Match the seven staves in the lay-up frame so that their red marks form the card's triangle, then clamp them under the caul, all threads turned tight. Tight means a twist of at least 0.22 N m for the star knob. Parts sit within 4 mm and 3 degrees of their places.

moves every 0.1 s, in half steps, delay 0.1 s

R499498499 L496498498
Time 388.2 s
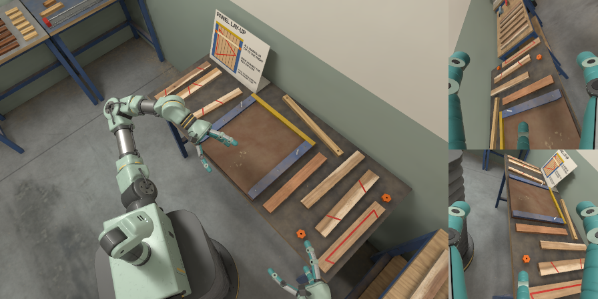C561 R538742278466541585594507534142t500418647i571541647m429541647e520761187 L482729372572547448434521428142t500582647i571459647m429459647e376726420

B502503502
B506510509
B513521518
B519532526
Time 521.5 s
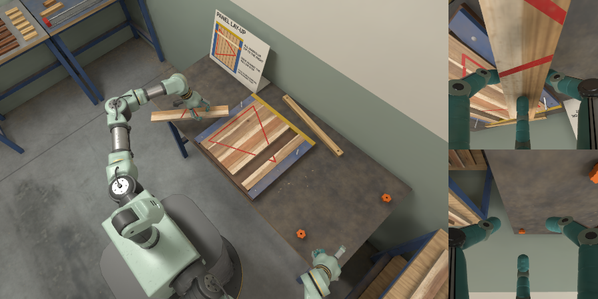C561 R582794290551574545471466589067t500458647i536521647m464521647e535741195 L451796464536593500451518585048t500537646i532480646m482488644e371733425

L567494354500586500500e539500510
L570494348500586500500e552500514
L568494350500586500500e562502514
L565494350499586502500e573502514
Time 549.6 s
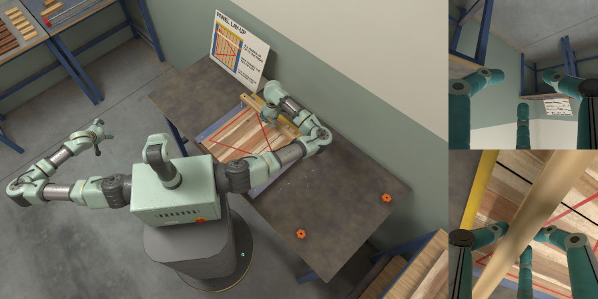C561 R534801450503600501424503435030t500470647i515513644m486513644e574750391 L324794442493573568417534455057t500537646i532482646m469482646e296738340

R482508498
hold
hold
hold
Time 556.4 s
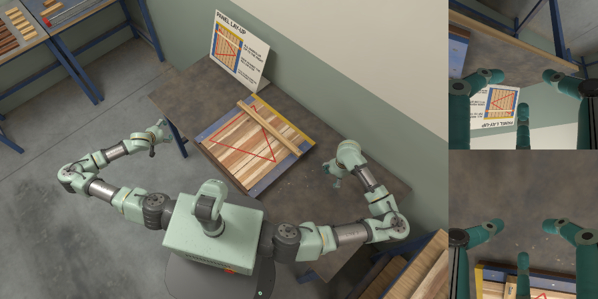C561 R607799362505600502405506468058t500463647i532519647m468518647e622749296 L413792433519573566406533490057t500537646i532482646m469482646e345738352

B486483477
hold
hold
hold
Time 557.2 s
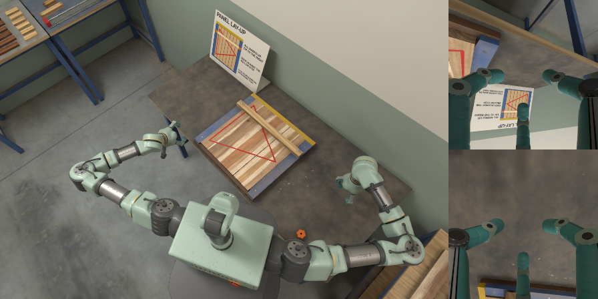C561 R611799355506600501404506472058t500463647i532519647m468518647e625749287 L419794433522573564406534493057t500537646i532482646m469482646e351738353

hold
hold
hold
hold
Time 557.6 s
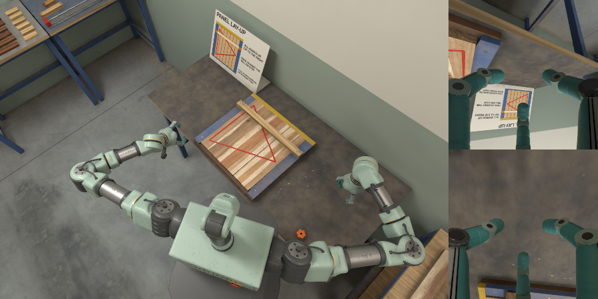C561 R611799355506600501404506472058t500463647i532519647m468518647e625749287 L419794434522573564406534493057t500537646i532482646m469482646e351738354

hold
hold
R535496499501528502500t500501500i500499500m501500500
R571496499503556503500t500505499i495497499m505497499
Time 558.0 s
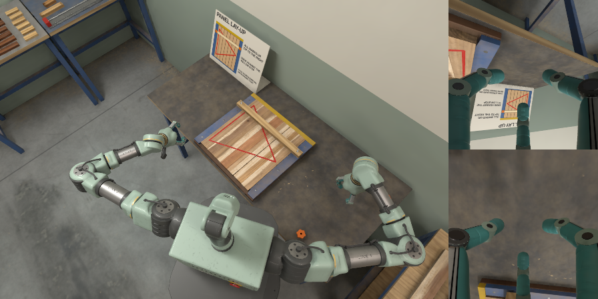C561 R611799355506600501404506472058t500463647i532519647m468518647e625749287 L419794433522573564406534493057t500537646i532482646m469482646e351738353

R603496499504580505500t500503500i498499500m502499500
R617496496504588505500t500505499i495497499m505497499
R620496498504590505500t500499500i501500500m499500500
R620498498503590503500t500499500
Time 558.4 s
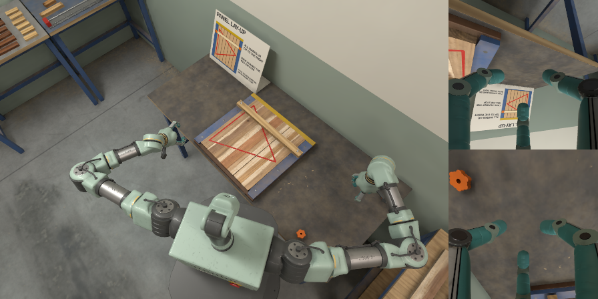C561 R626798355504600500401504512049t500467646i528516646m472516646e626748285 L419794433522573564406534493057t500537646i532482646m469482646e351738353

R616502499503588503500
R611512498501584504500
R602534497501572502500
R592556497501560502500
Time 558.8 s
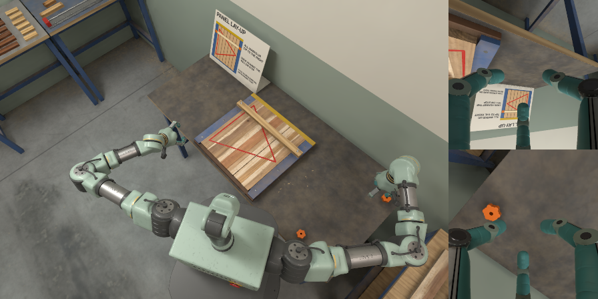C561 R644799355501600500417501556052t500466647i530517646m471517646e626747286 L419794433522573564406534493057t500537646i532482646m469482646e351738353

R583576497500550500500
R575584498500540500500
R554564497500528500500
R528538497
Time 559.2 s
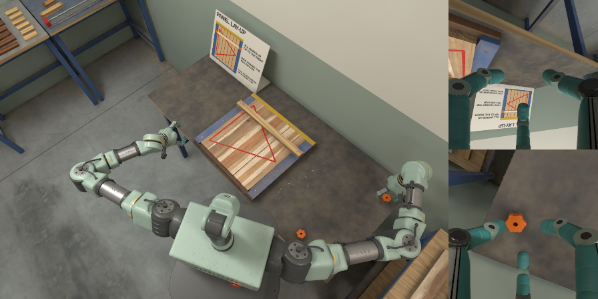C561 R658812355500600500437500577052t500466647i530517646m471517646e623752294 L420794433522573564406534493057t500537646i532482646m469482646e351738353

hold
hold
hold
hold
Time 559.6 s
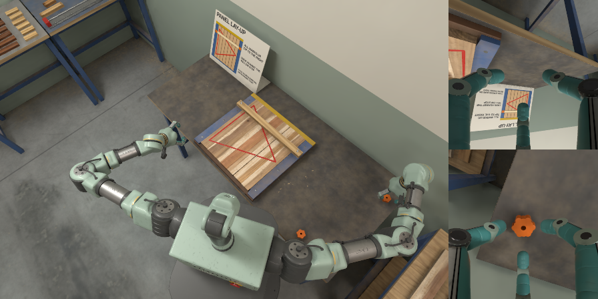C561 R660814355500600500439500579052t500466647i530517646m471517646e623753294 L419794433522573564406534493057t500537646i532482646m469482646e351738353

hold
hold
R498496501
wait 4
R497518499500498500500
R499538498500496500500
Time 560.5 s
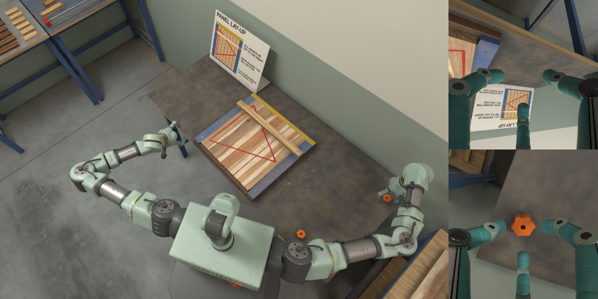C561 R660814355500600500439500579052t500466647i530517646m471517646e623753295 L419794433522573564406534493057t500537646i532482646m469482646e351738353

R499550498
R499546498
R497532499
hold
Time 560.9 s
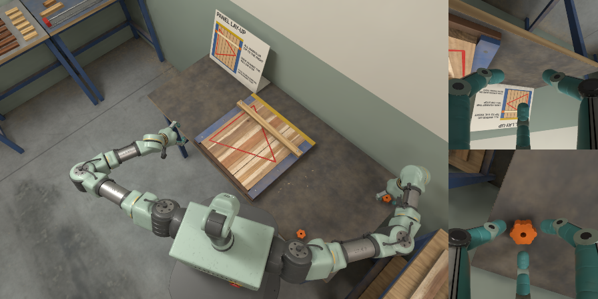C561 R660820355500600500437500578052t500466647i530517646m471517646e622756296 L419794433522573564406534493057t500537646i532482646m469482646e351738353

hold
hold
hold
Rt500504500i497499500m503499500
Rt500512500i490495500m510495500
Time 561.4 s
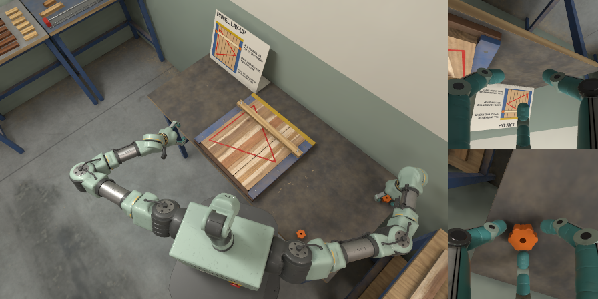C561 R660823355500600500437500578052t500466647i530517646m471517646e622757296 L419794433522573564406534493057t500537646i532482646m469482646e351738353

Rt500512500
Rt500508500i490494500m510494500
Rt500505500i496498500m504498500
Rt500501500i501500500m500499500
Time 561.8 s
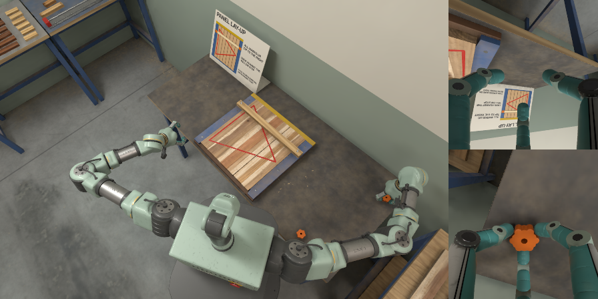C561 R660823355500600500437500578032t500477647i521512646m479512647e622757296 L419794433522573564406534493057t500537646i532482646m469482646e351738353

Rt500507497i494496497m506496497
Rt500512495i486492493m514492493
Rt500516493i481489490m519489490
hold
Rt500514493i483489491
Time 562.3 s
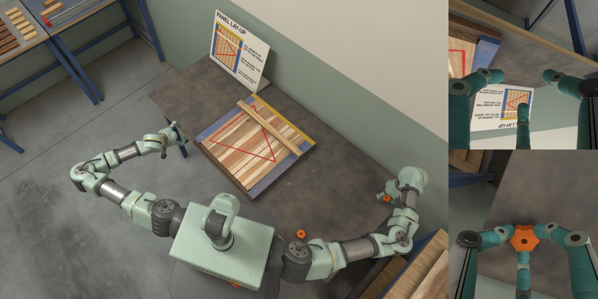C561 R660823355500600500437500578027t500479646i519512646m481511646e622757296 L419794433522573564406534493057t500537646i532482646m469482646e351738353

hold
R499494498
R499482498
R499464496
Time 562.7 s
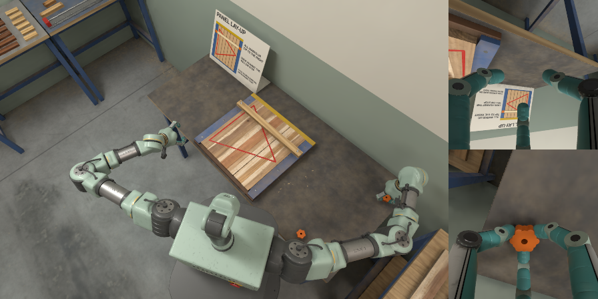C561 R660823355500600500437500578027t500479646i519512646m482511646e622757296 L419794433522573564406534493057t500537646i532482646m469482646e351738353

R496436493
R489414487
R470400474
R449398456
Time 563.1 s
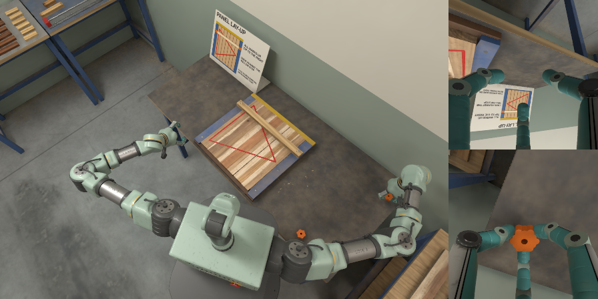C561 R659814355500600500437500578027t500479646i519512646m482511646e624752292 L420794433522573564406534493057t500537646i532482646m469482646e351738353

R433400440
R427408434
R442434448
R464462468
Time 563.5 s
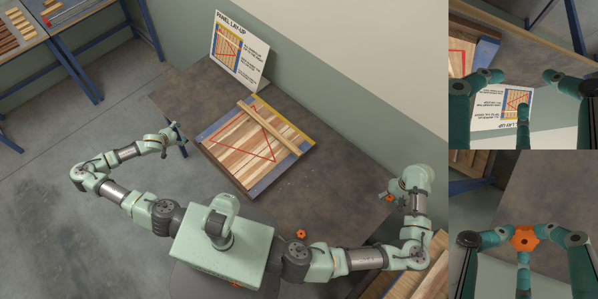C561 R651800348501600500437500578027t500479646i519512646m482511646e626746281 L419794433522573564406534493057t500537646i532482646m469482646e351738353

hold
hold
hold
hold
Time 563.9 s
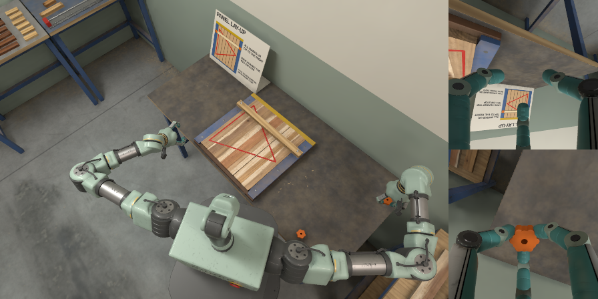C561 R647796344500600500437500578027t500479646i519512646m482511646e626743276 L419794433522573564406534493057t500537646i532482646m469482646e351738354

hold
Ri484488491
R499496496
hold
